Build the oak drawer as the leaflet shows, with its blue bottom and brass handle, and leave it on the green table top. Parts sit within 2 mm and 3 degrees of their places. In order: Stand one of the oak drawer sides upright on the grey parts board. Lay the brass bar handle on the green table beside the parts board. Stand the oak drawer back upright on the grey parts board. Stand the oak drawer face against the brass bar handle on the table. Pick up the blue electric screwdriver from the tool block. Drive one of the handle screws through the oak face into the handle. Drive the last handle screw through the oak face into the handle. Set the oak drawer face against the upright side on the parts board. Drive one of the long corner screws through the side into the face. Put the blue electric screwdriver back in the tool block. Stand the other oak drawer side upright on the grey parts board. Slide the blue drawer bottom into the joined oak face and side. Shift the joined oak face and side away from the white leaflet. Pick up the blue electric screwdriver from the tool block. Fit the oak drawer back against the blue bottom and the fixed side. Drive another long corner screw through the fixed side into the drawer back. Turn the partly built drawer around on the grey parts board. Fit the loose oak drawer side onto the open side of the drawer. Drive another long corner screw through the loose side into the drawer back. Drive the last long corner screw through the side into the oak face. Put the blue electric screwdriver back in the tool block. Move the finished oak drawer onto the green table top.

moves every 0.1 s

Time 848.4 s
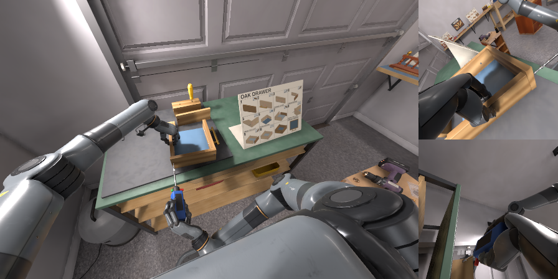C549 R465647298474500597421443478036t517523623i526573625m506577624r485569621e562614297 L446642371495600497402495482008t517467624i524442625m506443624r487444621e411572287

R499499504
R499499504
R499500504
hold
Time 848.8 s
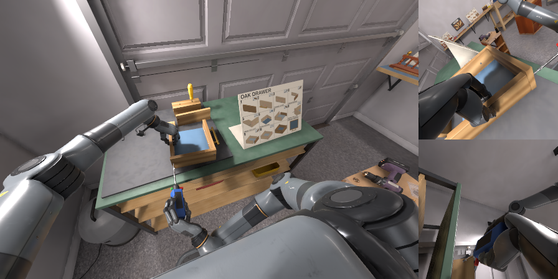C549 R464648300474500597421443478036t517523623i526573625m506577624r485569621e562613298 L446642371495600497402495482008t517467624i524442625m506443624r487444621e411572287

hold
hold
hold
hold
hold
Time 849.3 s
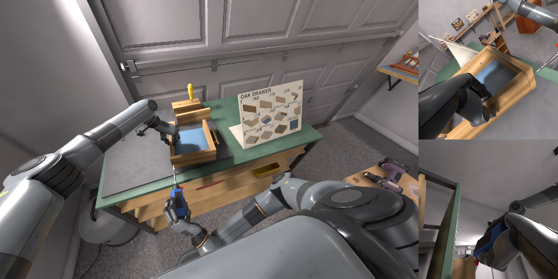C549 R464648300474500597421443478036t517523623i526573625m506577624r485569621e562613298 L446642371495600497402495482008t517467624i524442625m506443624r487444621e411572287

hold
hold
L499499500
hold
L499499500
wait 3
